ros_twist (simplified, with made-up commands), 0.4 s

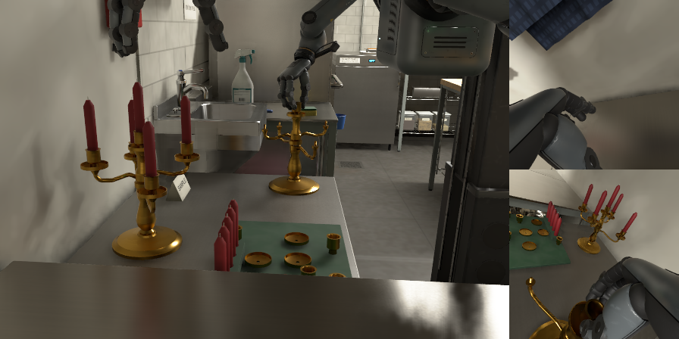R 309 -331 1060, -12 15 -98, 75 67 1, 22, tips 17 28 123, 25 66 124, 6 66 124, -14 43 56. L 461 489 1262, 0 0 -100, -82 -58 0, 96, tips 17 13 122, 29 -106 123, 6 -107 125, -18 -107 121. Base. Camera 321 1035 1280, 8 -95 -30, -100 -8 1

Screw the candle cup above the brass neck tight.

right_twist: {linear: {x: 0.001, y: 0.000, z: 0.001}, angular: {x: -0.02, y: 0.00, z: 1.46}}
right_gripper: {position: 0.029}
right_thumb: {thumb_x: 0.001, thumb_y: -0.009, thumb_z: 0.001}
right_index: {index_x: 0.000, index_y: 0.014, index_z: 0.000}
right_middle: {middle_x: 0.000, middle_y: 0.015, middle_z: 0.001}
right_ring: {ring_x: 0.000, ring_y: 0.000, ring_z: 0.000}
left_twist: {linear: {x: 0.000, y: 0.000, z: 0.000}, angular: {x: 0.00, y: 0.00, z: 0.00}}
left_gripper: {position: 0.096}
left_thumb: {thumb_x: 0.000, thumb_y: 0.000, thumb_z: 0.000}
left_index: {index_x: 0.000, index_y: 0.000, index_z: 0.000}
left_middle: {middle_x: 0.000, middle_y: 0.000, middle_z: 0.000}
left_ring: {ring_x: 0.000, ring_y: 0.000, ring_z: 0.000}
cmd_vel: {linear: {x: 0.000, y: 0.000}, angular: {z: 0.000}}
